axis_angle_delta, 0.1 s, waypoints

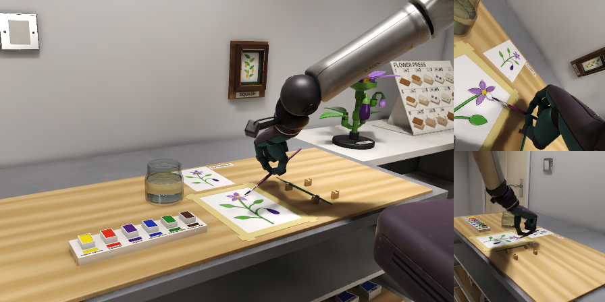R 540 179 46, 11 -25 -96, 94 34 2, 0, tips 17 37 106, 19 53 109, 7 44 65, -10 42 58, -21 40 53. Base. Camera -306 469 359, 94 -20 -28, -19 -98 4

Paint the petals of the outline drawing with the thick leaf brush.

position: -0.2 0.9 0.0; rotation: -0.92 -0.28 -0.29 0.6; gripper: 0.1; thumb: 0.1 0.2 -0.2; index: 0.0 -0.3 -0.3; middle: 0.0 0.0 0.1; ring: 0.0 0.0 0.0; little: 0.1 0.0 0.0
base: -0.1 0.0 0.0
